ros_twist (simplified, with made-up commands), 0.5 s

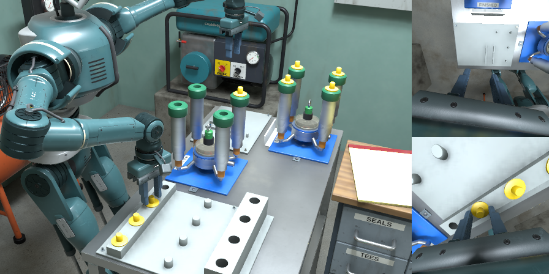R 345 -286 50, 0 0 -100, -54 -84 0, 34. L 479 271 272, 1 -1 -100, -40 -92 0, 42. Base. Camera 650 -1209 783, -15 86 -49, 98 18 2

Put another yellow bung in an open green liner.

right_twist: {linear: {x: 0.000, y: -0.001, z: -0.010}, angular: {x: 0.00, y: 0.00, z: 0.02}}
right_gripper: {position: 0.000}
left_twist: {linear: {x: 0.000, y: 0.000, z: 0.000}, angular: {x: 0.00, y: 0.00, z: 0.00}}
left_gripper: {position: 0.042}
cmd_vel: {linear: {x: 0.000, y: 0.000}, angular: {z: 0.000}}
